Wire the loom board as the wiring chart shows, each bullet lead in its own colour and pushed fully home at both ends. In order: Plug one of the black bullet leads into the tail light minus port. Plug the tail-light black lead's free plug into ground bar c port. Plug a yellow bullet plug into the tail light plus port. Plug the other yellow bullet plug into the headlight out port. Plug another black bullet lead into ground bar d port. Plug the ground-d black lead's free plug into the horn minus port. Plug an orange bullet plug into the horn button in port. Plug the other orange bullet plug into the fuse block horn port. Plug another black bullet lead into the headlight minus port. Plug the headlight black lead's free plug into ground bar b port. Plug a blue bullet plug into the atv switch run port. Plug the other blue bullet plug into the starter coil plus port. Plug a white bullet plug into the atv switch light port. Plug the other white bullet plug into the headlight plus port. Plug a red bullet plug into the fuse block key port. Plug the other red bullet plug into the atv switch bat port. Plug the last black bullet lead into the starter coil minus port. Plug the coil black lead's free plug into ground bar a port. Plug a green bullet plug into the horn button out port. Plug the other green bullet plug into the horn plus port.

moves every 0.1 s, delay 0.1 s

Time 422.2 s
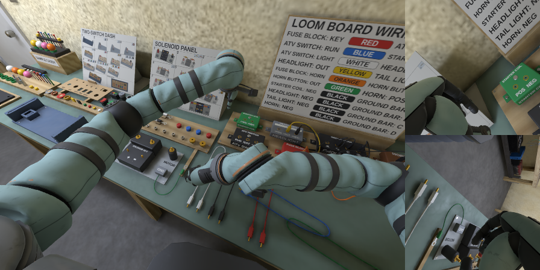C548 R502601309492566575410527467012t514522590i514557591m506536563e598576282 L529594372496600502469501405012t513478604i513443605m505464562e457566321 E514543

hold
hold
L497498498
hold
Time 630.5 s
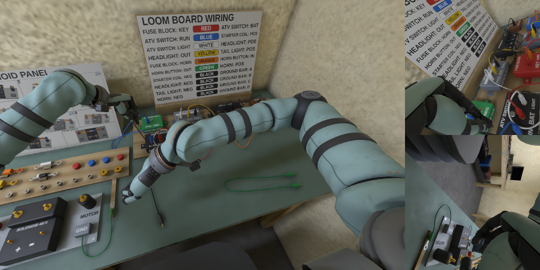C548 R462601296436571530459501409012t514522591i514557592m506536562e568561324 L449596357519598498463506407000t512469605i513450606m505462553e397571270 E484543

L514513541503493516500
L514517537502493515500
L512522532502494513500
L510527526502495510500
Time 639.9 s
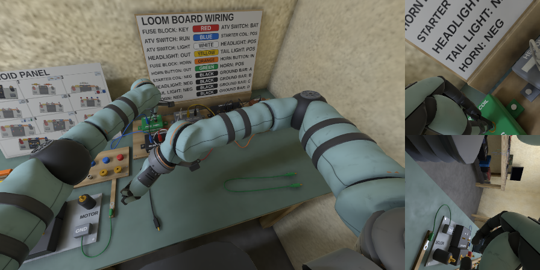C548 R462601296436571529459500409012t514522591i514557592m506536562e567561324 L456619383495600499528500404001t512471605i514452606m505463561e440568291 E484543

Lm500500497
hold
Lm500500497
L500499497t502482494i503516494
L499503496t504473488i505525488m500500498
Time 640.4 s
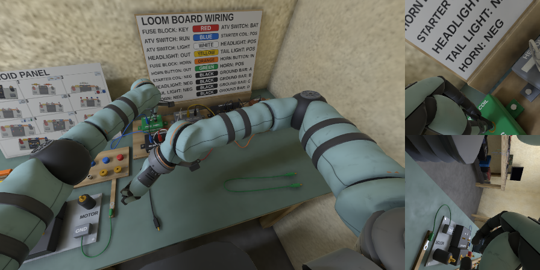C548 R462601296436571529459500409012t514522591i514557592m506536562e567561324 L456619383495600499528500404001t512470605i513452605m505463557e440568291 E484543

L499507494t505468484i507530483m500500498
L499510494i506531482m500500498
L498512496t505469483m500500498
L498511497m500499498
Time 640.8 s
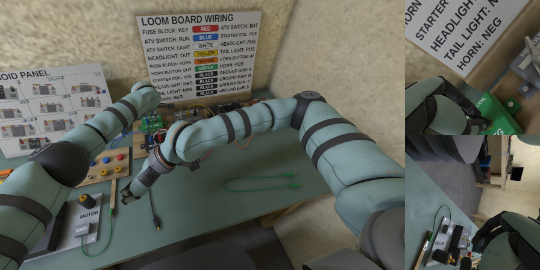C548 R462601296435570530459500409012t514522591i514557592m506536562e567561325 L456621383495600500528501404000t512469604i513452606m505463555e438570291 E484543

R499499500
L499501499
L499495499
L499495499
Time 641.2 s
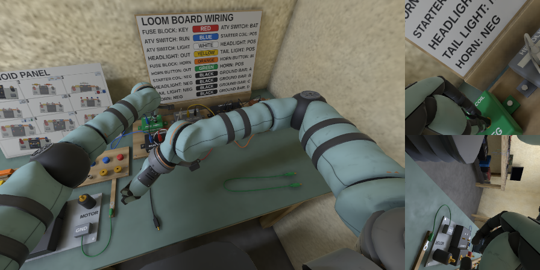C548 R462601296436571529459500409012t514522591i514557592m506536562e567561325 L456621382495600499528501404000t511469604i513452606m505462553e439570290 E484543

L499495498
hold
L500495497500500500500
hold
hold
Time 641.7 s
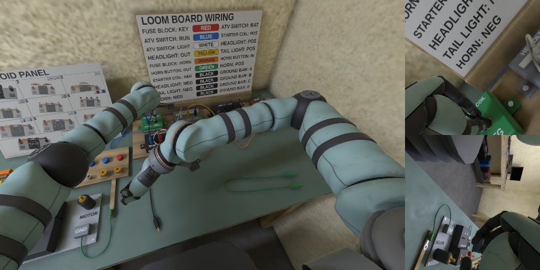C548 R462601296436571529459500409012t514522591i514557592m506536562e567561324 L456621382495600499528500404000t511469604i514452606m505462553e438570289 E484543

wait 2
L500493497
hold
L500493497
hold
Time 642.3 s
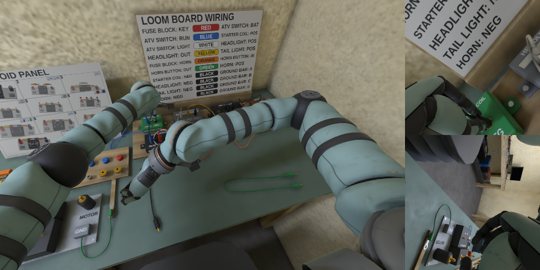C548 R462601295436571529459500409012t514522591i514557592m506536562e567561323 L456621382495600499528500404000t512469604i514452606m505462553e438570289 E484543

hold
Lt504473488i505526487
Lt501489496i501511496
Lt500501500i500499500
Lt500501500
Lt500501500i500498500
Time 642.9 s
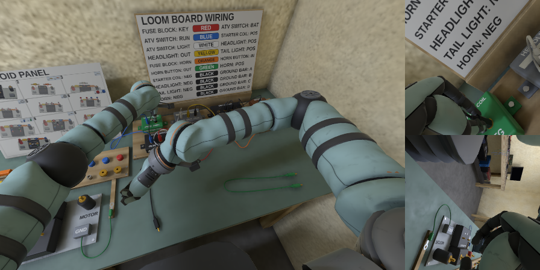C548 R462601296436571529459500409012t514522591i514557592m506536562e567561324 L456620382495600499528500404002t511470605i513451606m505462553e438570289 E484543

Lt500502500
Lt501505499i500496499m500500501
L499499498t501507500i500493499m500502503
Lm500503505
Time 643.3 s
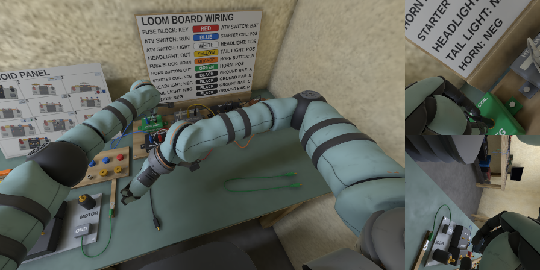C548 R462601296436571529459500409012t514522591i514557592m506536562e567561324 L456619382495600499528500404005t511473605i513448606m505462553e438569290 E484543

Li500496500m500500504
Li499500500m500500505
Lm500499505
Lt501500500m500500504
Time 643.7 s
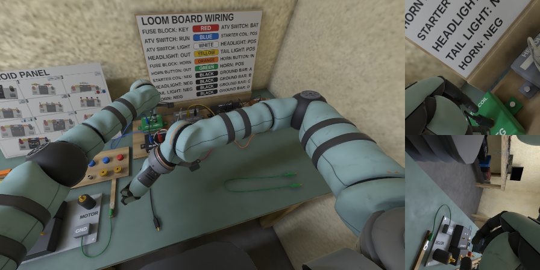C548 R462601296436571529459500409012t514522591i514557592m506536562e567561324 L456619382495600499528500404013t512478605i513442605m505463558e438569290 E484543

hold
Lm500500501
L500493497
L500487497
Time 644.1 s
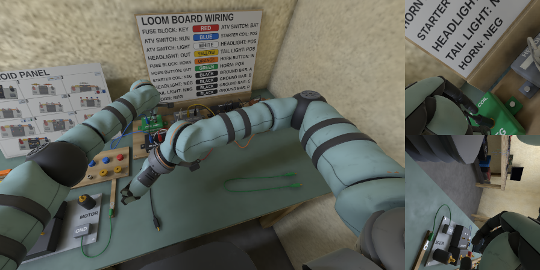C548 R462601296436571529459500409012t514522591i514557592m506536562e567561324 L456619382495600499528500404013t513478605i512443605m505463562e438569290 E484543

L500481498
L500477498e497488503
L500474498e496486503
L500472497
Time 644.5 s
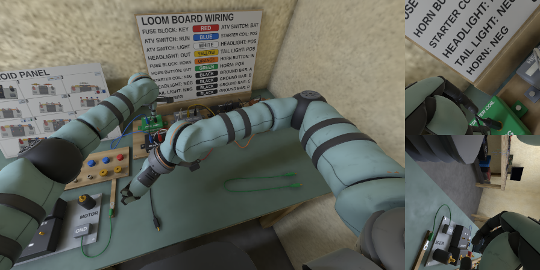C548 R462601296436571529459500409012t514522591i514557592m506536562e567561324 L456612382495600499528500404012t513478605i512443605m505463562e436566290 E484543

L501468490
L501467481
L502470472
L502476467
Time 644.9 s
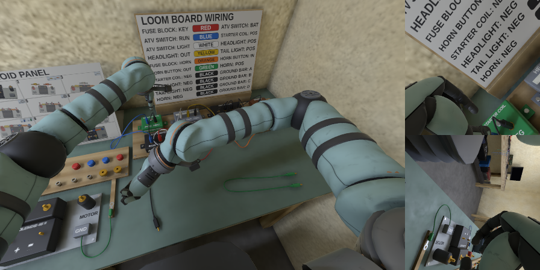C548 R462601296435571529459500409012t514522591i514557592m506536562e567561324 L456600378495600499528501404012t513478605i512443605m505463562e429562290 E484543

L501485476
hold
hold
hold
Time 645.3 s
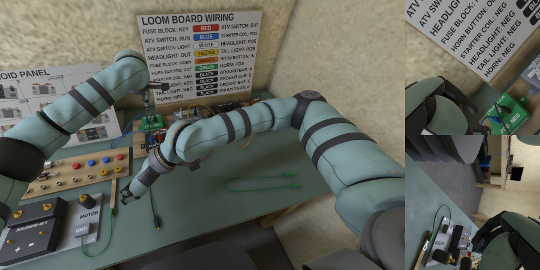C548 R462601296436571529459500409012t514522591i514557592m506536562e567561324 L457593369495600499528501404012t513478605i512443605m505463562e422563288 E484543

hold
hold
hold
L500500499
L500501500
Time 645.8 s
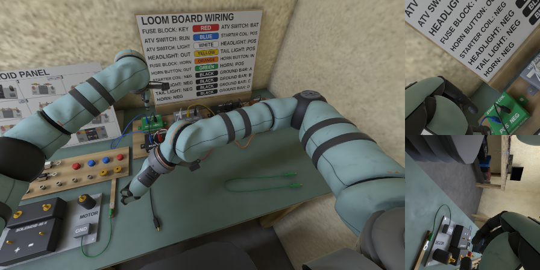C548 R462601296436571529459500409012t514522591i514557592m506536562e567561324 L457593369495600499528500404012t513478605i512443605m505463562e422563288 E484543

hold
hold
hold
B500498500
B500488500
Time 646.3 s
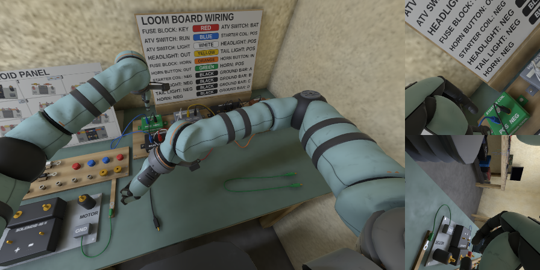C548 R462601296436571529459500409012t514522591i514557592m506536562e567561324 L457594370495600499528500404012t513478605i512443605m505463562e422563288 E484543

B500473501
B500459502
B500450501
B499445501
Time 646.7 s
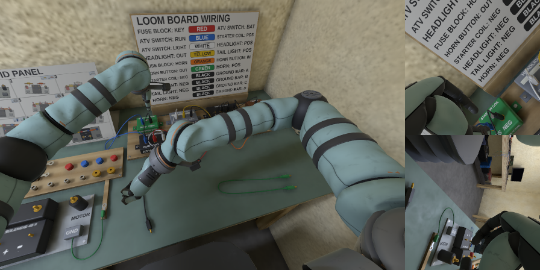C548 R463601296436571530459501409012t514522591i514557592m506536562e571561325 L458594370496600499528500404012t513478605i512443605m505463562e426563289 E484543

B499446502
B500452502
B500463501
B500477500
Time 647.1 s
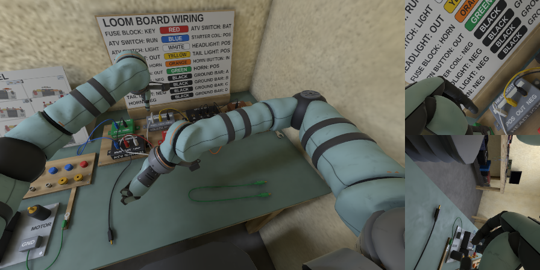C548 R461601296435570529459500409012t514522591i514557592m506536562e565561324 L456594369494600499528500404012t513478605i512443605m505463562e420563287 E484543

hold
L496498497
hold
hold
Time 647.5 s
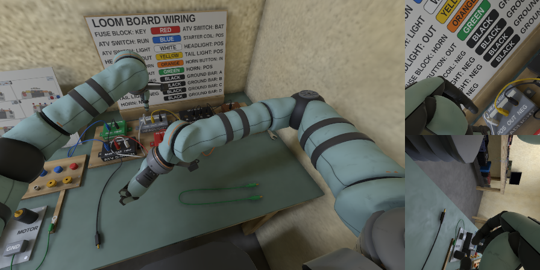C548 R461601296436571529459500409012t514522591i514557592m506536562e565561324 L456594369495600499528500404012t513478605i512443605m505463562e420563287 E484543

hold
hold
hold
hold
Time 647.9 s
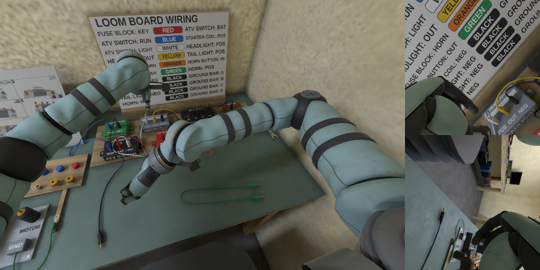C548 R462601296435570529459500409012t514522591i514557592m506536562e567561324 L457594370495600499528500404012t513478605i512443605m505463562e422563288 E484543

hold
E503500
E518500
E537500
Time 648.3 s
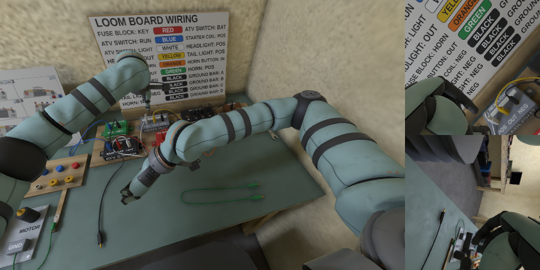C548 R462601296436571530459500409012t514522591i514557592m506536562e568561324 L457594370495600499528500404012t513478605i512443605m505463562e423563288 E484543

E546500
E537500
hold
hold
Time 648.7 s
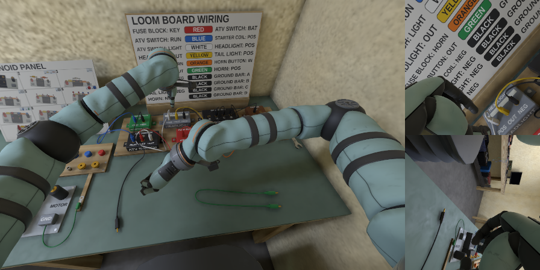C548 R473601302441571539445500417012t514522591i514557592m506536562e581561313 L480594375495600500512500401012t513478605i512443605m505463562e433563300 E493543

hold
hold
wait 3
Rt500498502i499502504
Rt500490510i498512511
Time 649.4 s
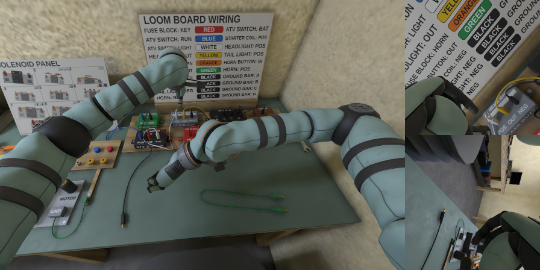C548 R475601303442571541442500418012t514522591i514557592m506536562e584561310 L485594376495600500509500400012t513478605i512443605m505463562e435563302 E495543

Rt500478514i498524513
Rt501471510i500528508
Rt499476503i501518502
Rt498486499i501509499
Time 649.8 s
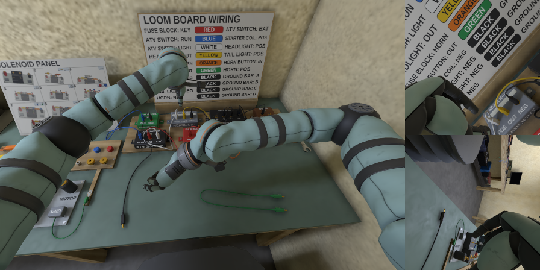C548 R475601303442571541442500418049t515499605i512584605m506536562e584561310 L485594376495600500509500400012t513478605i512443605m505463562e435563302 E495543

hold
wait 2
Lt500502500i500496501
Lt500512502i500486502
Lt500523501i500475501
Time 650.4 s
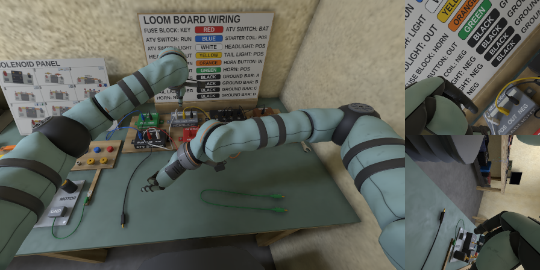C548 R475601303442571541442500418060t512489603i513588604m506536562e584561310 L485594376495600500509500400014t513479605i512441606m505463562e435563302 E495543

Lt500528499i501473498
Lt500523497i501481497
hold
hold
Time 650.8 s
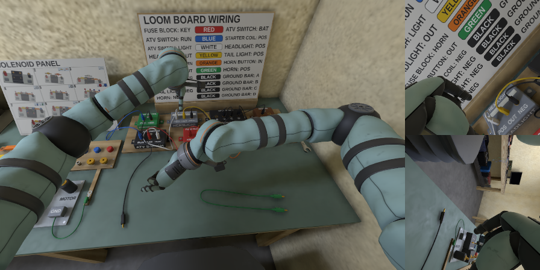C548 R475601303442571541442500418060t512489603i513588604m506536562e584561310 L485594376495600500509500400056t513507604i513414605m505463562e435563302 E495543

hold
Rt500502501i500498501 L498499494500508500500t500498501i500502501
Rt500507501i500492501 L496500488500516499500t500492501i500507498
Rt500511501i500488501 L492502480499518499500t500489498i499512493
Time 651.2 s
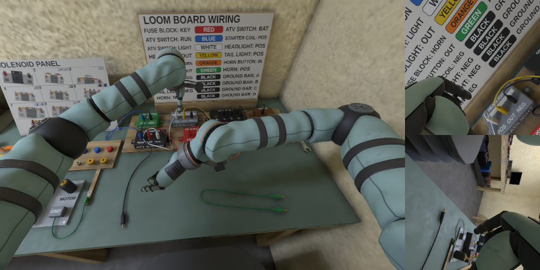C548 R475601303442571541442500418059t512490603i513587605m506536562e584561310 L484594375495600500501500400059t513510603i513414605m505463562e433564302 E495543

Rt500512501i500487500 L487504473499518499500t500488494i499512489
Ri500489500 L484506465499518499500i500511488
Rt501507500i500489500 L482507459499518499500i501510492
Rt500504498i500488500 L481509454499518499500t497502492i501510496
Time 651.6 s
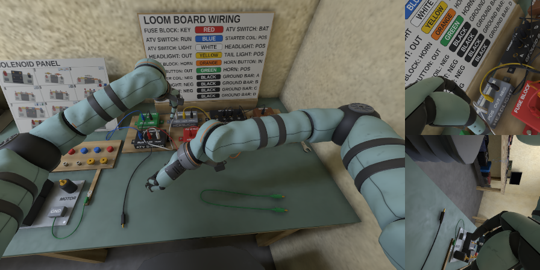C548 R475601303442571541442500418038t513503606i513572605m506536562e584561310 L479597362496600501474500404032t517491603i513430594m505463562e419569297 E495543

Rt500507499i500488500 L480510452498518499500i501509499
Rt500508500i500495500 L479511451498517499500t499501488i501505500
Rt500510500i500495500 L479511451498516499500t500494492i501505500
Rt500511500i500496500 L480512451498515499500t501489495i501505500
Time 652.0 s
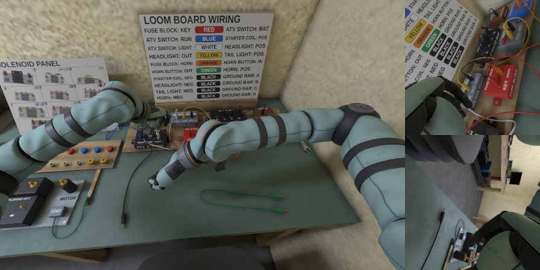C548 R475601303442571541442500418025t513510605i513560606m506536562e584561311 L470602342498600501449500414029t513493595i514440592m505463562e400575284 E495543

Rt500510500 L480512451498515499500t501490497i500504500
Rt500510498i501486497 L480513451499515500500t501492498
Rt500501500i500499500 L480514452499515500500t500495499
Rt500505499i500496499 L480514452498516499500t500495498i501508497m500500499
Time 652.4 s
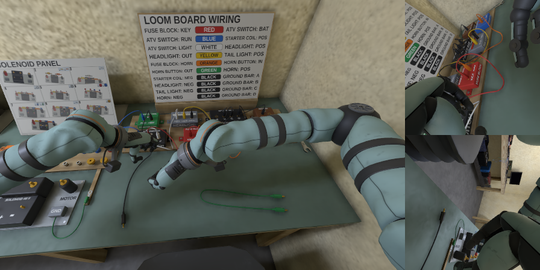C548 R475601303442571541442500418009t513522604i513552605m506536562e584561311 L461608321499600501431500427016t514482591i514444592m505463562e386577267 E495543

Rt499499501i499506501 L480515452498516499500t500501500i500500499m500500501e478497454
L480517453498517499500t501497500i500499500
Rt500499500 L481518455499518500500m500500501
L483518459499518500500t500497500
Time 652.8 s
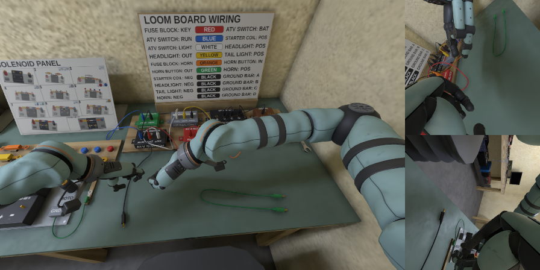C548 R475601303442571541442500418011t512522605i513555605m506536562e585561311 L452615301500600500415500447012t514479590i515445591m505463563e376575247 E495543

L486519464498517499500
L489522472498513499500
L492522480499508500500
L496514488
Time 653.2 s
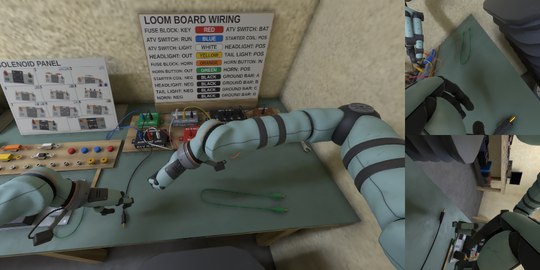C548 R475601303442571541442500418012t513522604i513556605m506536562e585561311 L446624287501600498406501467011t514477590i515444591m505463563e372571233 E495543

hold
hold
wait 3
R502498499 L501499500
R503498499
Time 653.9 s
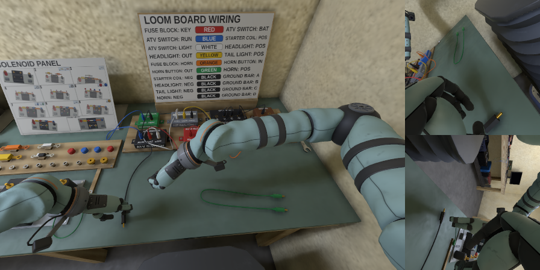C548 R475601303442571541442500418012t513522604i513556605m506536562e584561311 L445627285501600498405500468011t514477590i515444591m505463563e372571230 E495543

L502498500
hold
hold
L502511497
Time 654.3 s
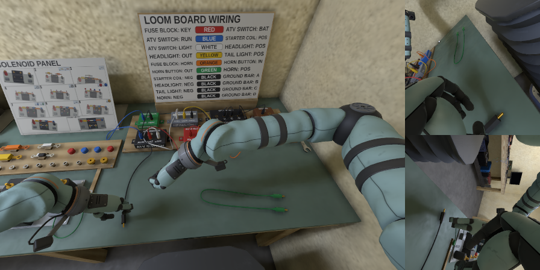C548 R476601303442571541442500418012t513522604i513556605m506536562e585561311 L446627285501600498405500468011t514477590i515444591m505463563e372571230 E495543

L503522494e506521493
L503521495
L502515497
R501499499 L502511498
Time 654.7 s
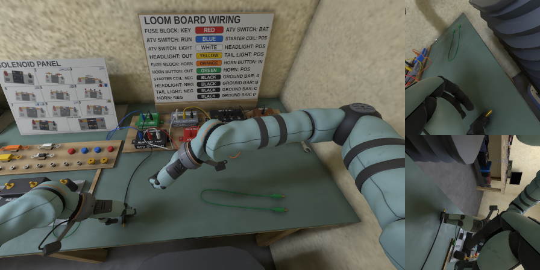C548 R476601303442571541442500418012t513522604i513556605m506536562e585561311 L446635284501600498405500468011t514477590i515444591m505463563e374578228 E495543

L501507499
L501503499
hold
hold
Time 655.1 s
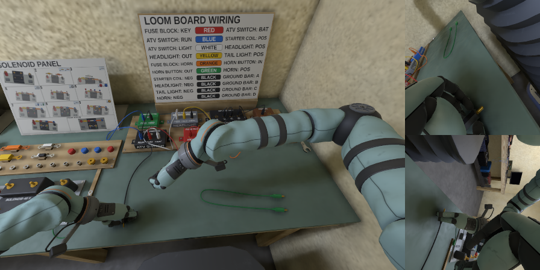C548 R476601303442571541442500418012t513522604i513556605m506536562e585561311 L447638284501600498405500468010t514477590i515445591m505463563e374580228 E495543

Lt500496501i500504501
L500500499
hold
Lt501497500i501504501
Li501504501
Li501504501
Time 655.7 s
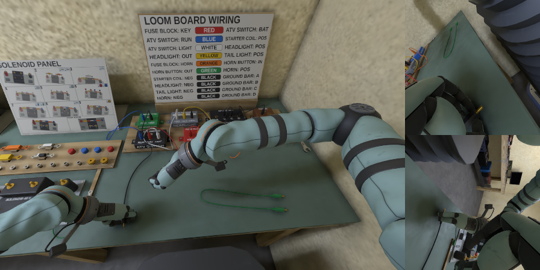C548 R476601303442571541442500418012t513522604i513556605m506536562e585561311 L446638284501600498405500468005t514474590i515449591m505464563e374580228 E495543

Lt500501500i500501500
Lt500497498i500503498m500500498
Lt501494497i501506497m500500497
Lt501493497i501506497
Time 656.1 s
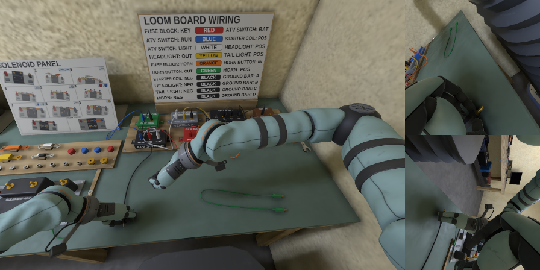C548 R476601303442571541442500418012t513522604i513556605m506536562e585561311 L446638284501600498405500468004t514473590i516451591m505463562e374580228 E495543

Lt501492497i501507497m500500497
Lm500500497
hold
Li501506498m500500497
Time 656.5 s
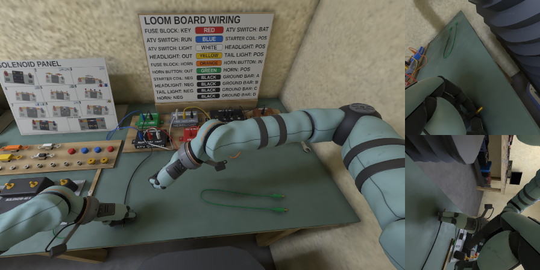C548 R476601303442571541442500418012t513522604i513556605m506536562e585561311 L446638284501600498405500468002t514472589i516452590m505463559e375580228 E495543

hold
hold
Lt501492497m500500498
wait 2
Lm500499498
L501498499
L501495499
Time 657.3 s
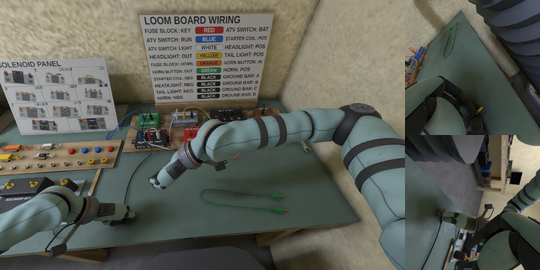C548 R476601303442571541442500418012t513522604i513556605m506536562e585561311 L446638284501600498405500468002t514472590i516452590m505463554e374580228 E495543

L501492499
L501489499t501492496i501507497
L501490499
L501494499
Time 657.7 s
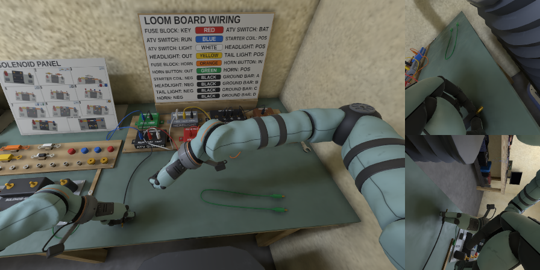C548 R476601303442571541442500418012t513522604i513556605m506536562e585561311 L447636284501600498405500468002t514472590i516452591m505462553e374578228 E495543

hold
hold
R501497500494505500500 Lt502489495i502509496
R500495501487509499500 Lt503484491i503514492
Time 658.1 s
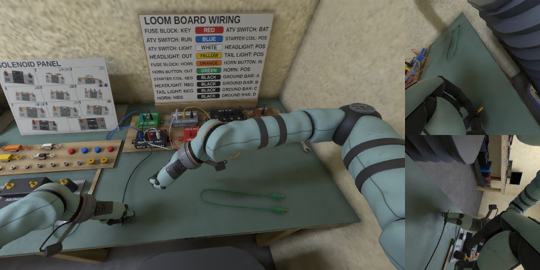C548 R476601303442571541442500418012t513522604i513556605m506536562e585561311 L447635284501600498405500468002t514472590i516452591m505462553e373578228 E495543

R500494503485510499500 Lt503481489i503516490
R500493504486511499500 Lt503481489i502517489
R500493506486511499500
R500493507485511499500
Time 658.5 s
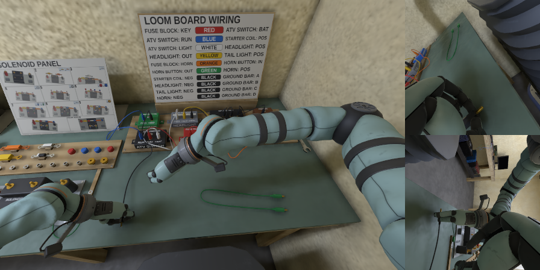C548 R476599305449579534430486430012t513522604i513556605m506536562e585560311 L447635284501600498405500468000t514471590i516453591m505462553e374578228 E495543

R500493509485511499500
R500493510486511499500 L501497499501501500500
R500494510486511499500 L502489501504505499500
R500494511485511500500 L503481505507509498500
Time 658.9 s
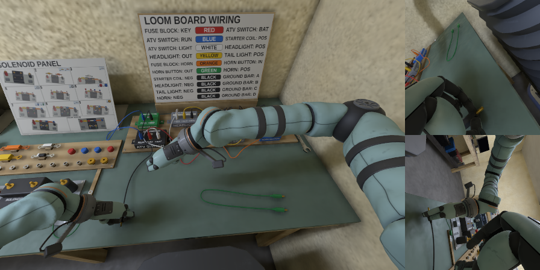C548 R475597309456587523420473447012t513522604i513556605m506536562e585558311 L447634284501600499405500469000t514471590i516453591m505462553e373577228 E495543

R500494512485511500500 L505479509510512498500
R500494512486511499500 L507480512511513498500
R500494513486511499500 L508480517511514498500
R499494513485511499500 L509481520511514497500
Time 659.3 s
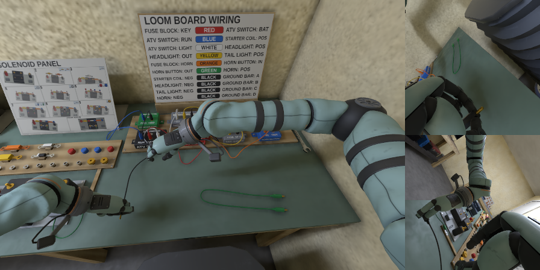C548 R475595314460591510412464469012t513522604i513556605m506536562e585558311 L448626288505599512401506486000t514471590i516453591m505462553e373575231 E495543

R499495513485510499500 L510482522511514497500
R500495513486510499500 L511483524511514497500
R500496513486511499500 L512484526511514498500
R499496513486511499500 L513485527511513498500
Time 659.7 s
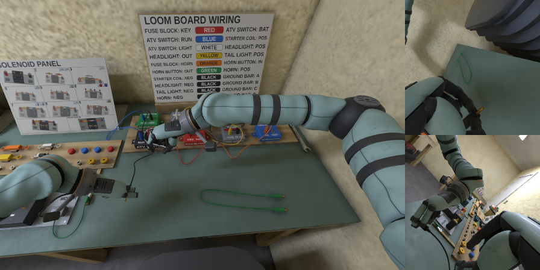C548 R474594319462592495408462492012t513522604i513556605m506536562e584557312 L453619298513596526401511509000t514471590i516453591m505462553e375578239 E495543

R499497513486511499500 L512486527511513497500
R499497512486511499500 L512486527511514497500
R499497510486511499500 L512488526512514498500
R499498510485511499500e495495502 L511490525512513498500
